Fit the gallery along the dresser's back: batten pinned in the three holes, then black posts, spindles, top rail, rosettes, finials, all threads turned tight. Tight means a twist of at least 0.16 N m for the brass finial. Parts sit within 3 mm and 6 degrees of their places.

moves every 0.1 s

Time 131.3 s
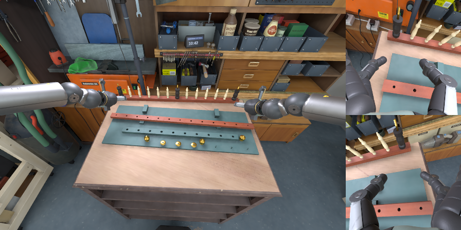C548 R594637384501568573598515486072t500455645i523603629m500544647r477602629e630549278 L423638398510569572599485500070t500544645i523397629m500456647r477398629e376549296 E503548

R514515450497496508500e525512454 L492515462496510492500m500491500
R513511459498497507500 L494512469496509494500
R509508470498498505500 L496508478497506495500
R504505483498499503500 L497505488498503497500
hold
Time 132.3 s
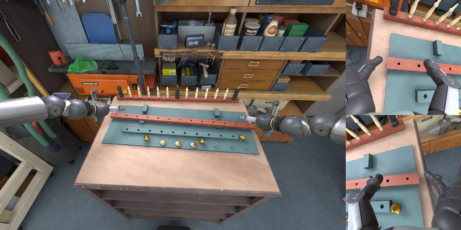C548 R598641367491570571597524489085t500448645i523603629m500551647r477602629e640553260 L421642386524571566597476490085t500552645i523397629m500449647r477398629e367552284 E503548

hold
L500499499
hold
hold
hold
R498508498 L500508498
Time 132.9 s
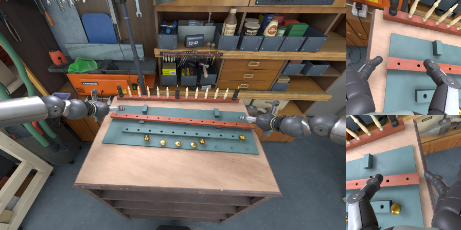C548 R598641367491570570597524489085t500448645i523603629m500551647r477602629e640553260 L421642386524571566597476490085t500552645i523397629m500449647r477398629e367552284 E503548

R497517499 L502517498
R495519500 L505519499
R492517501 L507517499
R490510500 L510510498
R490502499 L511502497
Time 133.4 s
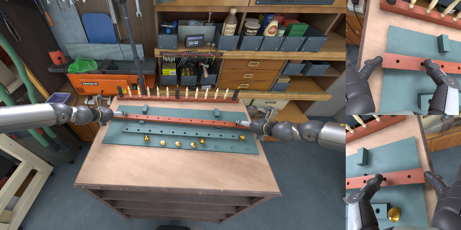C548 R595650368491570570597523489086t500448645i523603629m500551647r477602629e638556264 L424651386524571566597476491086t500552645i523397629m500449647r477398629e369555287 E503548

R489498499 L511499496
R489499499 L511499497m500504500
R492499499500499501500m500492500 L508499498m500508500
Rm500488501 Lm500512501
Rm500485501 Lm500516502
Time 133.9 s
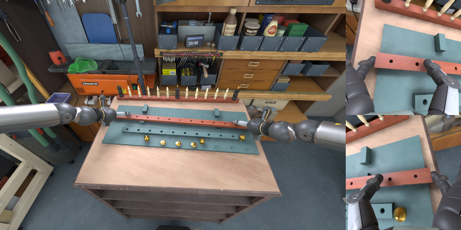C548 R592650368491570571597523488095t500448645i523603629m500562645r477602629e637556266 L427650385523571567597477491095t500552645i523397629m500438645r477398629e370556289 E503548

Rm500483502 Lm500518502
Rm500481502 Lm500520502
Rm500479501 Lm500521502
Rm500477501 Lm500523501
Rm500476501 Lm500524501
Rm500475501 Lm500526501
Rm500474501 Lm500527501
Rm500473501 Lm500528500
Rm500471501 L506498498m500529500
R493490500m500470500 L506492498m500529500
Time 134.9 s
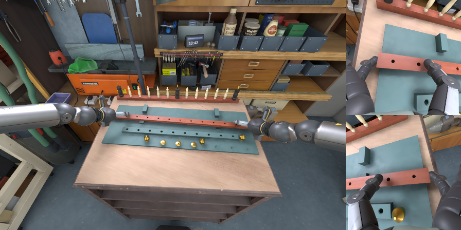C548 R593650368492571570597523488092t500448645i523603629m500557646r477602629e637556266 L426651385522571567597477491092t500552645i523397629m500443646r477398629e370556289 E503548

R493480500m500470500 L507483499m500530500
R493467501m500469499 L507471499m500531499e498488498
R493458503m500468499 L507462500m500532499e498484497
R491456514501498501500m500467499 L506458507m500533499e500485500
R491461527m500466499 L506461515500500498500m500534498e505485506
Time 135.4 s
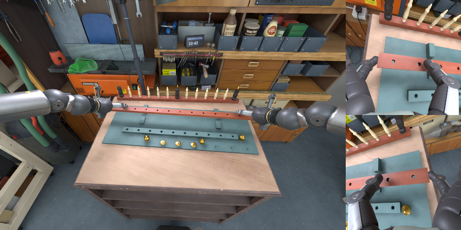C548 R593633373492570571597523489091t500448645i523603629m500556646r477602629e638551264 L425635388522571567597477492091t500552645i523397629m500444646r477398629e368550286 E503548

R490470542500497501500m500466498 L505467529m500535498
R489481551500496502500m500465498e478489541 L504476539500500499500m500536498
R488487554500496502500m500465498 L504482545500499499500
R488487554500496501500m500464497 L504484546501499499500m500536497
R487488552m500464497 L505487544501499499500m500536497
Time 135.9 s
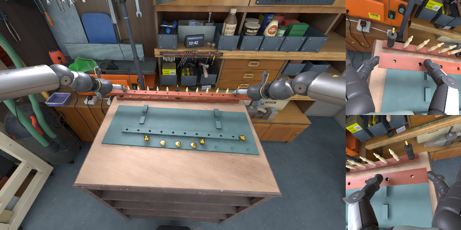C548 R592625399489571570597522492088t500448645i523603629m500554646r477602629e628546280 L422626410519571568597478496088t500552645i523397629m500446646r477398629e377545295 E503548

R487489549501497501500m500464497 L506488541501499498500m500536496
R488492544m500464497 L508492535m500536496
R489495539m500464496 L511495531m500536496
R490498529501498502500m500464496 L512498524m500536496
R490498521 L513498517
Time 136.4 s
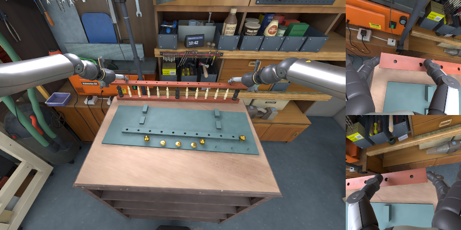C548 R592624419488571570597523494087t500448645i523603629m500552646r477602629e613548296 L421625427518571568597477497087t500552645i523397629m500448646r477398629e390547307 E503548

R489497510m500464496 L513497507
R488496503m500463496 L512496501m500536496
R488496499 Lm500537496
hold
Rm500463495
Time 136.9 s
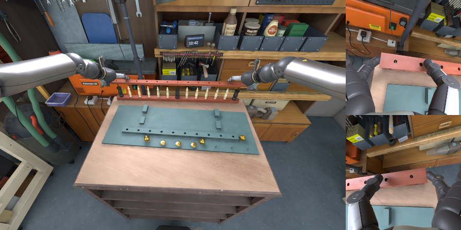C548 R592624422488570570597523493087t500448645i523603629m500552646r477602629e611549299 L421625429518571568597477498086t500552645i523397629m500448646r477398629e392548309 E503548

hold
hold
Rm500463495 Lm500537496
hold
hold
R488499500m500463495 L512498499m500538495
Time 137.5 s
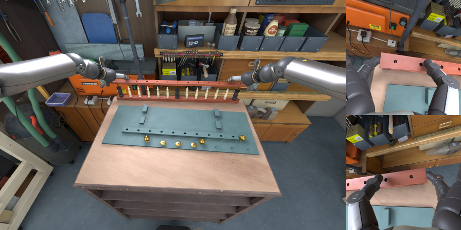C548 R592624422488570570597522493086t500448645i523603629m500552646r477602629e611549298 L421625429518571568597477498086t500552645i523397629m500448646r477398629e392548309 E503548

R488501501 L512500500
R487503500m500463495 L512502500
R487503499 L512503499
R488503499 L513503498
R488503499m500462495 L513502498
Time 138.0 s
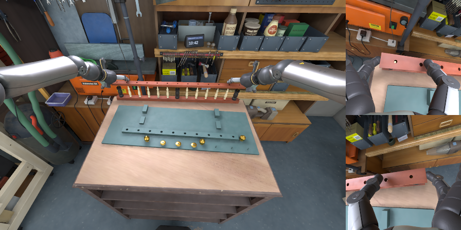C548 R592627422488571570597523493086t500448645i523603629m500552646r477602629e610551299 L421628429518571568597477498086t500552645i523397629m500448646r477398629e393550309 E503548

R488503499 L513502498m500538495
R488503499 L513503498
R488503499 L513503499
R487503499 L512503499
R487503500 L512502498m500539495
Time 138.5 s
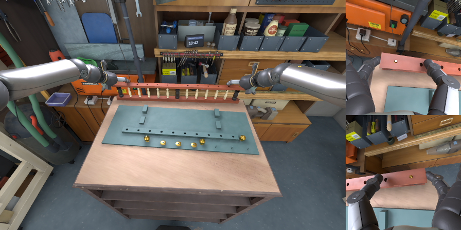C548 R592630422488571570597523493086t500448645i523603629m500551646r477602629e610552299 L421631429518571568597478498086t500552645i523397629m500448646r477398629e393551310 E503548

R487503500 L513503498
R487503499 L513503498
R487503499 L513503499
R487503499 L513502499
R487503499 L513502498
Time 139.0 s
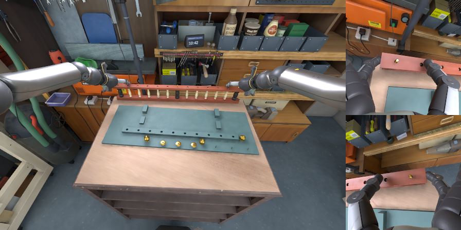C548 R592633422489570570597522493086t500448645i523603629m500551646r477602629e609554300 L421633429518571569597478498085t500552645i523397629m500449647r477398629e394553310 E503548

hold
hold
R495499499m500473499 L506498499m500526498
R503498498t500504500m500492501 L498497499t500496499m500507500
R505494496m500499500 L495492495t500493500m500501500
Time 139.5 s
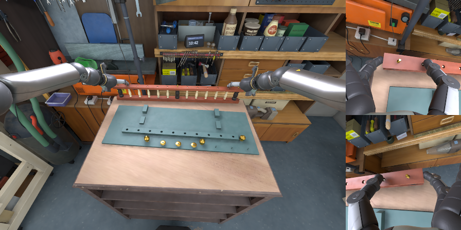C548 R594633421487570570597523495080t500449645i523603629m500547647r477602629e610554299 L419634429520571568597477496080t500550645i523397629m500453647r477398629e394553310 E503548

R505489492m500503500 L495485489t500490500m500497500
R504480482t500503500 L499479476500499500500t500491500
R499475471500500500500t500503500 L507478464499498501500t500492500m500497500
R488483464499501499500t500503500 L520487457499498502500t500494500
R478498461498503497500t500503500e511489488 L531500456498497503500t500493500e492490492
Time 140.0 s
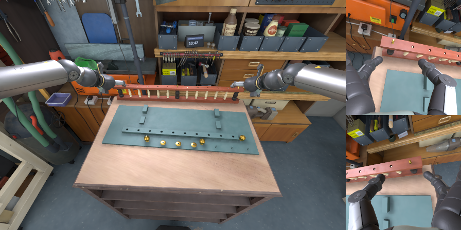C548 R591625409488571570597522494079t500453645i523603629m500549647r477602629e620548291 L425626413517571568598478499072t500539645i523397629m500450647r477398629e382546302 E503548

R473507461498504497500e507492492 L536508458498497503500t500491500e500493500
R472508463498504497500 L537509460498497503500t500499500m500502500
R471508461497503497500t500502500 L537510457497496504500t500496499i500503502m500511500r500502502
R471505460497503497500 L537507456498496503500t500497500i500501500m500503500r500499500
R472506459498503497500 L536506455498497503500t500495500i500499499m500503500
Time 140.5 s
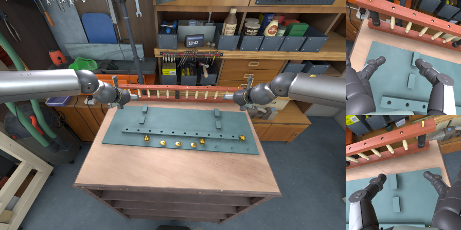C548 R576629388497574567598516486076t500455645i523603629m500549647r477602629e623544287 L444631390507574566599484506060t500533645i523399630m500455647r477398630e383543301 E503548

R471506459498503497500 L537507454498497504500t500496500m500504500
R471506460498504497500 L537507456498496504500m500508500
R471507461497504497500 L537508457498496503500m500510500e535496524
R471507461497504497500e481496519 L537509456498496503500m500511500e542499526
R471507461498503497500t500501500e476495522 L537508456498496503500t500499500m500503500e549501527
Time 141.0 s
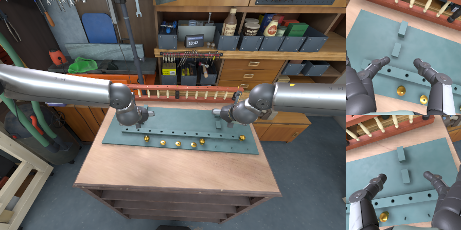C548 R560633367506576564597510479076t500456645i523603629m500549647r477602629e618544292 L464635366498577564599491513046t500530645i523397629m500466647r477398630e398542312 E503548

R472506461498503496500e471497524 L537507455497496503500t500493498i500503503m500508498r500501500e560499527
R471506460497504496500t500499500i500499501m500496500e464499528 L538507455498496504500t500499500i500500501m500502500r500499499e575489524
R471506460497504497500t500505499i500496503m500488499r500498502e456498530 L537507456498496504500t500501500m500504500e587478517
R471507461498504497500t500502500i500500501m500498500r500501500e444487531 L536509457498496503500t500498500i500501500m500505500r500497498e590476506
R473506464498504497500t500504500i500501499m500499500e436479527 L530517466498496503500t500493498i500503503m500513497r500501501e580488499
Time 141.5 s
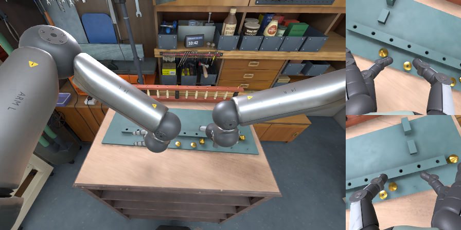C548 R544637346514578561596503473068t500458645i523601630m500544647r477602629e596540307 L483640343490578561598498519037t500527644i523400632m500472646r477399631e439535322 E503548

R499499498500500500500t500504500m500498500e501501500 L499499498500500500500t500502500i500498498m500501500r500498498e498501500
Rt500504500m500495500
Rt500505500m500495500 Lt500505501i500497497
Rt500505500m500495500
Rt500505500m500495500 L500499499
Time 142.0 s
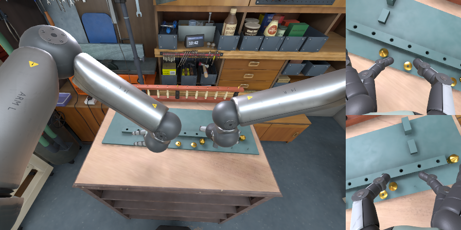C548 R546637347514578561596504473056t500464645i523602629m500538647r477603629e597540306 L482639345490578561598497519039t500529645i523398629m500473646r477399631e439535322 E503548

Rt500505500m500495500
R499498499t500505500m500495500
Rt500505500m500495500
Rt500505500m500495500
Rt500506500m500495500
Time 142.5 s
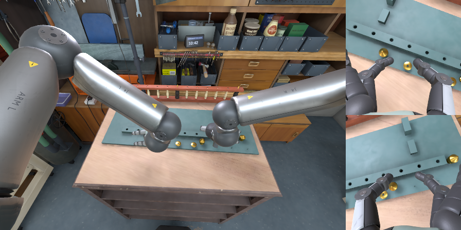C548 R546636348513578561596504473043t500470645i523602629m500531647r477603629e597540307 L481639345490578562598497519039t500529645i523398629m500472646r477399631e439535322 E503548

Rt500506500m500495500
Rt500506500m500494500
Rt500506500m500494500
Rt500506500m500494500
Rt500506500m500494500
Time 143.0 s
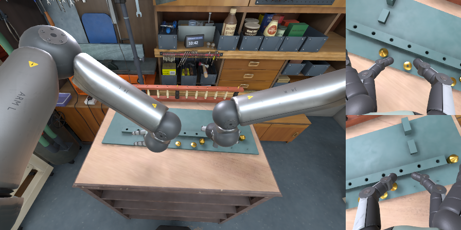C548 R546636348513578561596504473026t500479645i523602629m500523647r477603629e597540307 L481639345490578562598497519039t500529645i523398629m500472646r477399631e439535322 E503548

Rt500506500m500494500
Rt500506500m500494500
Rt500506500m500494500
Rt500506500m500494500
Rt500506500m500494500
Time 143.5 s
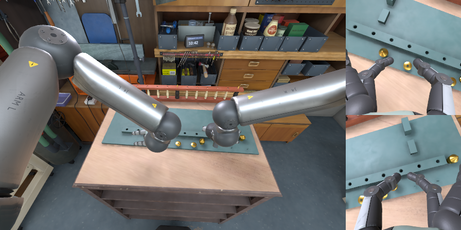C548 R546636348513578561596504473009t500487645i523602629m500514647r477603629e597540307 L481639345490578562598497519039t500529645i523398629m500472646r477399631e439535322 E503548

Rt500506500m500494500
Rt500506500m500494500
R501499499t500495500m500502500 L500501498
R506499498t500490500m500507500 L503507496e515498499
R512499498t500487500m500511500 L507514493500499501500e527498499
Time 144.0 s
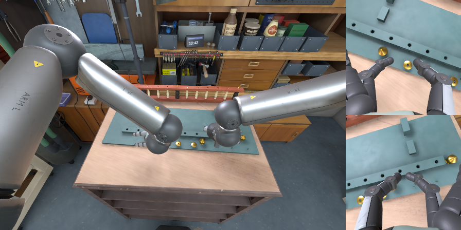C548 R548636348513578561596504473010t500485645i523602629m500514647r477603629e599540306 L483641344490578562598497519039t500529645i523398629m500472646r477399631e442534322 E503548

R519499498t500487500m500512500 L512519490499498501500e536504498
R521500498t500487500m500512500 L514521490499498501500e534508498
R517500497 L510517492499498501500e525509498
R509499498 L505511494e514509499
R502499499 L501504497e505505500
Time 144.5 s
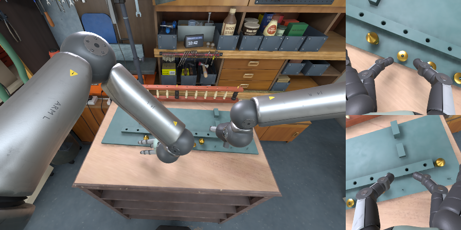C548 R555637347513578561596504473038t500472645i523602629m500527647r477603629e607540300 L487650341487579560598500522039t500529645i523398629m500472646r477399631e456537321 E503548

L498500498500500500500e499503501
Le500501500
R499499498
hold
L500501500
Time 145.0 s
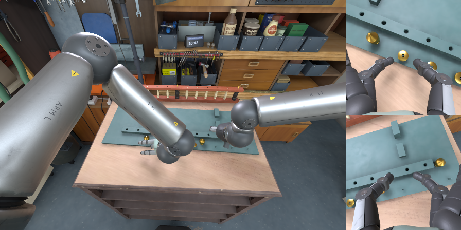C548 R556637347513578561596504473039t500471645i523602629m500527647r477603629e608540300 L487650341487579560598500522039t500529645i523398629m500472646r477399631e457538321 E503548

L498506504
L496510508
L496511509
L497509506
L498504502
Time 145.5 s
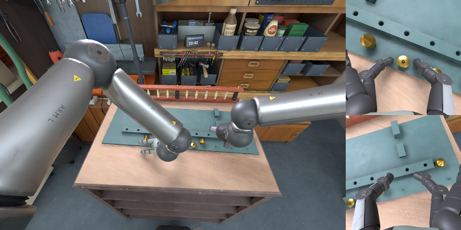C548 R556637347513578561596504473039t500471645i523602629m500527647r477603629e608540300 L486655345486579560597500522039t500529645i523398629m500472646r477399631e456541321 E503548

hold
hold
hold
hold
L499500500
hold
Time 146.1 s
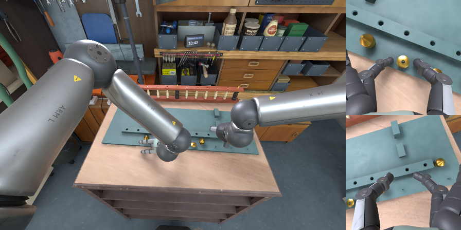C548 R556637347513578561596504473039t500471645i523602629m500527647r477603629e608540300 L486655345487579560598500522039t500529645i523398629m500472646r477399631e455541322 E503548

L499500499
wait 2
Lt500498500m500502500
Lt500496500m500504500
hold
Lt500496500m500504500
Lt500496500m500504500
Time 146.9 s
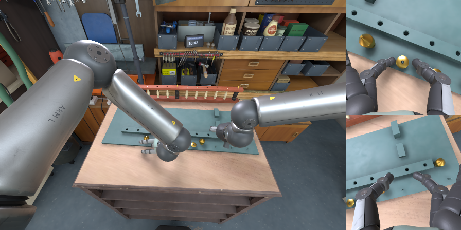C548 R556637347513578561596504473039t500471645i523602629m500527647r477603629e608540300 L486655345487579560598499522032t500527645i523398629m500477646r477399631e455541322 E503548

Lt500496500m500504500
L498500499500500501500t500495500m500504500
Lm500504500r500498498
Lt500495500m500504500
Lt500495500m500499500
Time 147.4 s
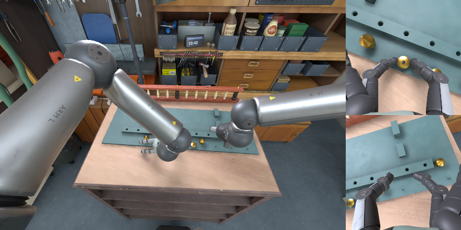C548 R556637347513578561596504473039t500471645i523602629m500527647r477603629e608540300 L486655345486579560598500522024t500522645i523398629m500481647r477400631e456541322 E503548

Lt500495500m500499500
Lt500495500
Lt500497499i500501501m500506498r500498498
Lt500494497i500505504m500513496r500501500
Lt500490496i500506505m500518494r500504503
Li500506505r500506505
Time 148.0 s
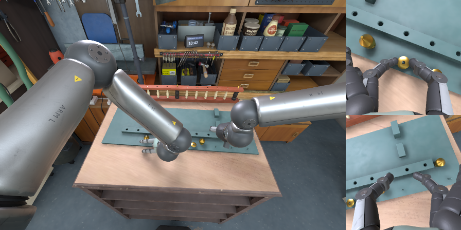C548 R556637347513578561596504473039t500471645i523602629m500527647r477603629e608540300 L486655345486579560598500522020t500520645i523402633m500483646r477405636e456541322 E503548

Li500506505r500505504
Li500507505m500515495r500503502
Li500507505r500503502
Li500507504
Li500507504r500503502
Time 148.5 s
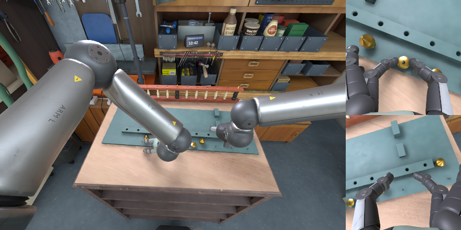C548 R556637347513578561596504473039t500471645i523602629m500527647r477603629e608540300 L486655345486579560598500522020t500520645i523412640m500483646r477410640e456541322 E503548

Li500507504
Li500507504
hold
L498498499
R499498499 L495490502
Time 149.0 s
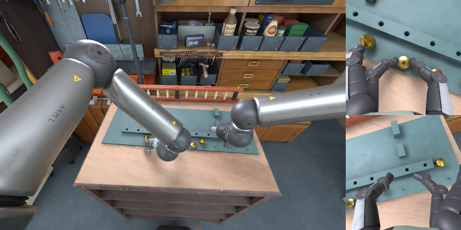C548 R556637347513578561596504473039t500471645i523602629m500527647r477603629e608540300 L486655345486579560598500522020t500520645i523420644m500483646r477413641e455541322 E503548

R498497499 L489483511t500493497i500502501m500510496
R497496499 L478482523500501500500t500496499m500506498e461486502
R495497498 L468484534i500499499r500498499e439499503
R492499497 L462484540500501499500i500497498e425510500
R487501496500500499500 L460485540t500494498m500508497r500497498e429511494
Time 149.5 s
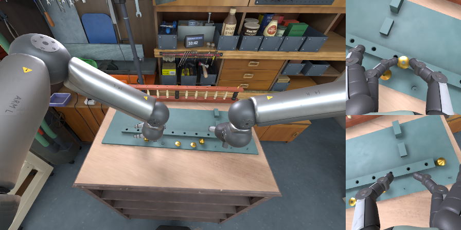C548 R554636347513578561596504473039t500471645i523602629m500527647r477603629e606540301 L472646361487579560598500521021t500521645i523419644m500482646r477411640e431539322 E503548

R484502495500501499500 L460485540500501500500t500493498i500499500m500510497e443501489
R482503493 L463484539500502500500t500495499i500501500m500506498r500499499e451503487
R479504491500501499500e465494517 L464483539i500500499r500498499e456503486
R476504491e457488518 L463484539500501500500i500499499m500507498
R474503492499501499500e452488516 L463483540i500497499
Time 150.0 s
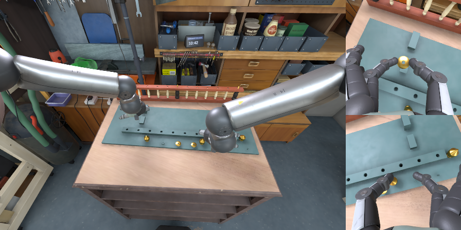C548 R543638343515578560596503472039t500471645i523602629m500527647r477603629e590538309 L452638384488580559598500519021t500520645i523418643m500482646r477410639e406539315 E503548

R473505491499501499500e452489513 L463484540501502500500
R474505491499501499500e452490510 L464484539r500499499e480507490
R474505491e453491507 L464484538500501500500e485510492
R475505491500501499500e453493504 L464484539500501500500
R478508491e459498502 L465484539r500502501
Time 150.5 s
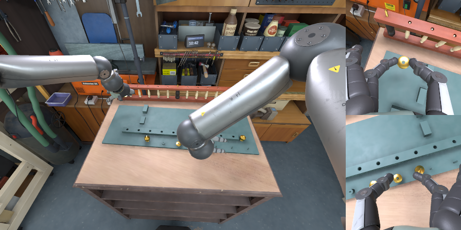C548 R529642339518578559595500470039t500471645i523602629m500527647r477603629e564532314 L433630406490580560599500517021t500520645i523416642m500482646r477409638e397540311 E503548

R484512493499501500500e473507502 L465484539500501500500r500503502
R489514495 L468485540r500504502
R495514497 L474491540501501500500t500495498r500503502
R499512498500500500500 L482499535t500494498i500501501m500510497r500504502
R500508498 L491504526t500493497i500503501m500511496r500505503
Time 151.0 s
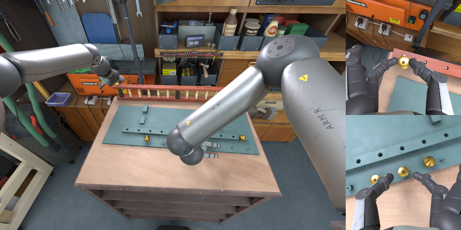C548 R525649338519579558595500469039t500471645i523602629m500527647r477603629e554537315 L418627427491580560599499516020t500520645i523417643m500482646r477414641e404543314 E503548

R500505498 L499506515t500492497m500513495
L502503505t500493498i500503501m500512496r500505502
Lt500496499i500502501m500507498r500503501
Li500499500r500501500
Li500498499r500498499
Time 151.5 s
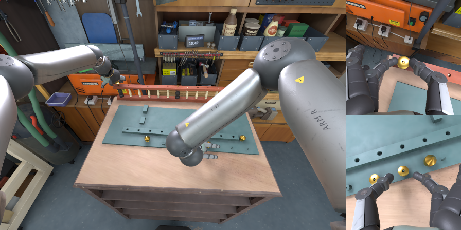C548 R524650338519579558595500469039t500471645i523602629m500527647r477603629e554538316 L418629430491579560599499516021t500520645i523419644m500482647r477419644e408546317 E503548

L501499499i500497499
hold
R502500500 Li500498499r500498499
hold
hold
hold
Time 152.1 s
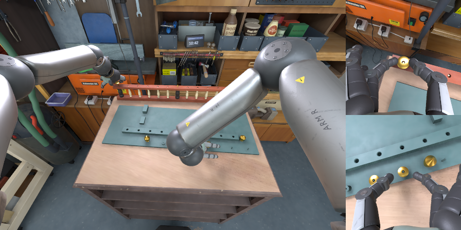C548 R525650338519579558595500469039t500471645i523602629m500527647r477603629e554538315 L418629430491579560599499516021t500520645i523416642m500482647r477417642e408546317 E503548

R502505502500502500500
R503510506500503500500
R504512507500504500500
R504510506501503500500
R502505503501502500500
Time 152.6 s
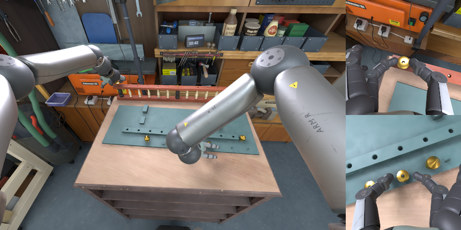C548 R526655341522579557594500465039t500471645i523602629m500527647r477603629e554542316 L418629430491579560599499516021t500520645i523416642m500482647r477417642e408546317 E503548

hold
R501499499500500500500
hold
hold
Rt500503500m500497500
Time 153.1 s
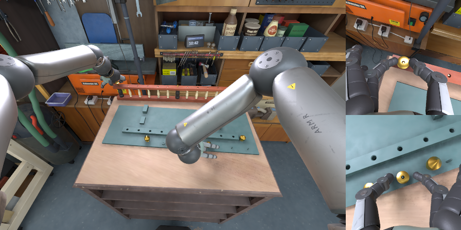C548 R526655342522579557593500464039t500471645i523602629m500527647r477603629e553543316 L418629430491579560599499516021t500520645i523416642m500482647r477417642e408546317 E503548

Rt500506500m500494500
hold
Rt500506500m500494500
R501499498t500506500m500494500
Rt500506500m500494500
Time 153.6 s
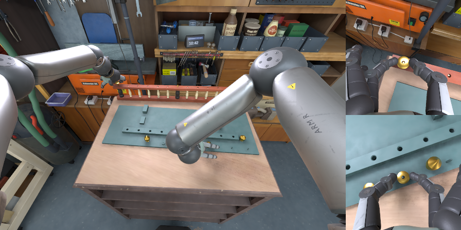C548 R526655341522579557593500464023t500478645i523602629m500519647r477603629e554543316 L418629430491579560599499516021t500520645i523416642m500482647r477417642e408546317 E503548

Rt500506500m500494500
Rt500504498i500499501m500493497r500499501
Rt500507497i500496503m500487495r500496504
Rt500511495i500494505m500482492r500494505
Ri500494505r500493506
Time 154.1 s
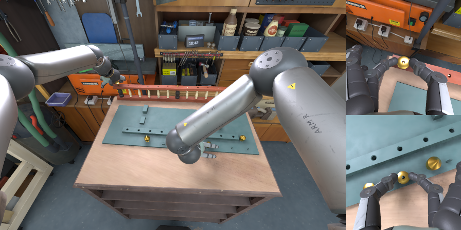C548 R526655341522579557593500464020t500480645i523598632m500518647r477599633e553543316 L418629430491579560599499516021t500520645i523416642m500482647r477417642e408546317 E503548

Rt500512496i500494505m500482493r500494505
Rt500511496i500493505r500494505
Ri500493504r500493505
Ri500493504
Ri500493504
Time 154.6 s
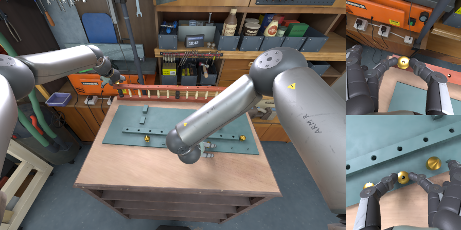C548 R526655341522579557593500464019t500480645i523588639m500518647r477590639e553543316 L418629430491579560599499516021t500520645i523416642m500482647r477417642e408546317 E503548

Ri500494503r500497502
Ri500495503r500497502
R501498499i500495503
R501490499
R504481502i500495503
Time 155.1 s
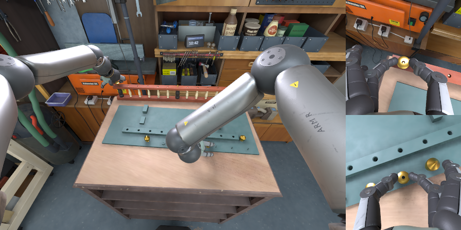C548 R526653342522579557593500464019t500480645i523581644m500518647r477587641e554542316 L418629430491579560599499516021t500520645i523416642m500482647r477417642e408546317 E503548

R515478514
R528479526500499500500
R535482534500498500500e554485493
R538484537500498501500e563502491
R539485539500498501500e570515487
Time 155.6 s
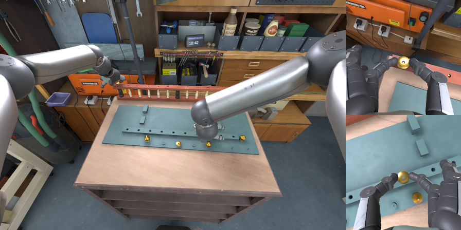C548 R542642358521579558594500466019t500481645i523578645m500518647r477587641e577534313 L418629430491579560599499516021t500520645i523416642m500482647r477417642e408546317 E503548

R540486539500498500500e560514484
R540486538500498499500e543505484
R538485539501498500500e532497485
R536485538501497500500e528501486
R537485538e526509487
